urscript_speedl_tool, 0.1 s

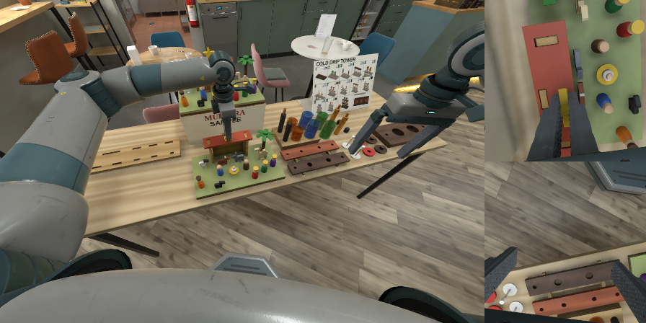R 395 359 309, 0 100 0, -99 0 11, 128. L -59 465 488, 0 100 0, 27 0 -96, 10. Base. Camera 639, 0 80 60, 100 0 0

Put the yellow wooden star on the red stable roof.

speedl(in_tool([0.000, 0.000, 0.000, 0.00, 0.00, 0.00]), a=5) # right
rq_move(0) # right
speedl(in_tool([0.000, 0.000, 0.000, 0.00, 0.00, 0.00]), a=5) # left
rq_move(214) # left
set_base([0.000, 0.000, 0.00])
